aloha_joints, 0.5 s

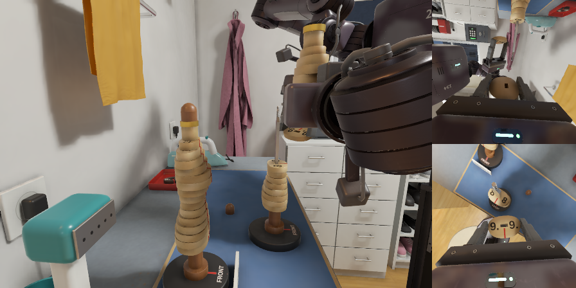R joints 119 27 -103 129 -76 5 -5, 414 -56 262, 23 2 -97, 28 -96 4, 70. L joints 84 59 -102 91 -3 78 69, 499 110 333, -35 -94 0, 94 -35 0, 55. Torso joints 836. Base. Camera 731 435 350, -23 -95 -21, -97 24 -2
[1.463, 1.030, -1.772, 1.585, -0.048, 1.365, 1.199, 0.50, 2.075, 0.469, -1.794, 2.244, -1.325, 0.095, -0.096, 0.64, 0.836, 0.000, 0.000, 0.000]

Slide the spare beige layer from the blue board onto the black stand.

[1.465, 1.027, -1.771, 1.584, -0.050, 1.362, 1.202, 0.41, 2.551, 0.038, -1.883, 2.141, -1.284, 0.286, 0.738, 0.55, 0.835, 0.000, 0.000, 0.000]
